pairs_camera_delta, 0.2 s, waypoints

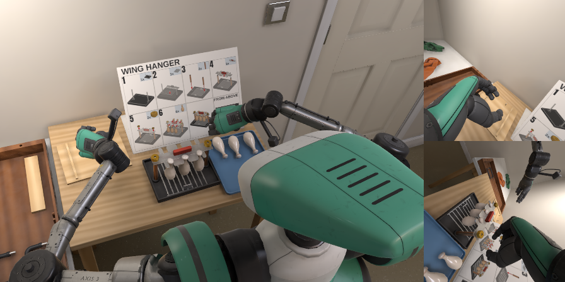R 20 -33 1329, -29 14 95, -91 26 -32, 15, tips 15 26 124, 15 68 126, 7 44 69, -10 40 65, -21 39 58. L -326 -22 1240, 7 -15 99, 99 16 -4, 29, tips 15 -24 124, 24 -69 125, 6 -69 125, -10 -40 66, -22 -40 60. Base. Camera 1166, 8 -65 -76

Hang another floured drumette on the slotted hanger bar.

R: position x=+18 y=+19 z=+50 rotation rx=-3.2 ry=-0.2 rz=-2.2 grip=-1 thumb thumb_x=+1 thumb_y=+0 thumb_z=+0 index index_x=+0 index_y=-1 index_z=+0 middle middle_x=-1 middle_y=+0 middle_z=+2 ring ring_x=+0 ring_y=+0 ring_z=+1 little little_x=+0 little_y=+0 little_z=+1 | L: position x=+0 y=+0 z=+0 grip=+1 thumb thumb_x=+0 thumb_y=+0 thumb_z=+0 index index_x=+0 index_y=+0 index_z=+0 middle middle_x=+0 middle_y=+0 middle_z=+0 ring ring_x=+0 ring_y=+0 ring_z=-1 little little_x=+0 little_y=+0 little_z=+0 | base forward=+0 left=+0 turn_left=+0.0
